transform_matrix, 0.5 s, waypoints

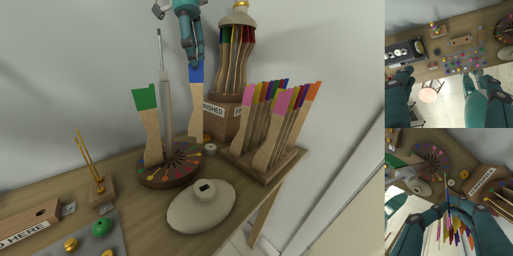R 539 -155 1057, -5 -18 -98, 81 -58 7, 0, tips 0 -8 144, 12 7 146, -12 7 146. L 340 322 1127, 1 0 -100, 0 -100 0, 126, tips 0 75 145, 12 -74 147, -12 -74 147. Base. Head -19 27. Camera 194 -30 1054, 84 -29 -45, -32 -95 0
right matrix: 0.586 0.809 -0.048 0.539 0.792 -0.584 -0.178 -0.155 -0.172 0.066 -0.983 1.057; gripper: 0.000; thumb: 0.000 -0.008 0.144; index: 0.012 0.007 0.146; middle: -0.012 0.007 0.146
left matrix: 1.000 0.002 0.011 0.340 0.002 -1.000 -0.003 0.322 0.011 0.003 -1.000 1.127; gripper: 0.126; thumb: 0.000 0.075 0.145; index: 0.012 -0.074 0.147; middle: -0.012 -0.074 0.147
base: 0.000 0.000 0.000
head: -0.330 0.471

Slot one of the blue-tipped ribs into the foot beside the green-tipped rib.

right matrix: 0.367 0.930 0.004 0.581 0.914 -0.360 -0.188 -0.064 -0.173 0.073 -0.982 1.057; gripper: 0.001; thumb: 0.000 0.010 0.134; index: 0.012 -0.008 0.139; middle: -0.012 -0.007 0.138
left matrix: 1.000 0.000 0.004 0.339 0.000 -1.000 0.001 0.321 0.004 -0.001 -1.000 1.126
base: 0.000 0.001 0.000
head: -0.329 0.469
